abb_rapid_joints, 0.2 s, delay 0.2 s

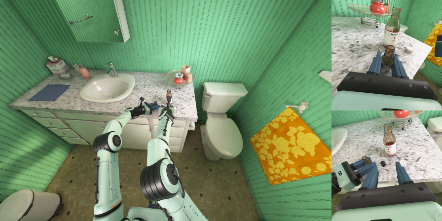R joints 109 -63 105 86 82 12 136, 571 49 99, 85 8 -53, 9 -100 0, 49. L joints 10 52 4 58 74 46 63, 644 131 35, 65 -71 -26, -74 -67 0, 31. Torso joints 264. Camera 34 7 673, 66 6 -75, 8 -100 0
T_ROB_R: MoveAbsJ [109.2,-63.2,105.2,85.7,81.8,12.2,136.1], vmax, fine, tool0;
T_ROB_R: g_MoveTo 49.2;
T_ROB_L: MoveAbsJ [10.3,51.6,3.6,58.0,73.7,45.8,62.9], vmax, fine, tool0;
T_ROB_L: g_MoveTo 30.8;
Set_torso [264.2];

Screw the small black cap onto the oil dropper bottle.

T_ROB_R: MoveAbsJ [109.2,-63.2,105.2,85.8,81.8,12.2,136.0], vmax, fine, tool0;
T_ROB_L: MoveAbsJ [10.1,50.5,3.4,58.6,73.4,45.8,63.6], vmax, fine, tool0;
T_ROB_L: g_MoveTo 0.0;
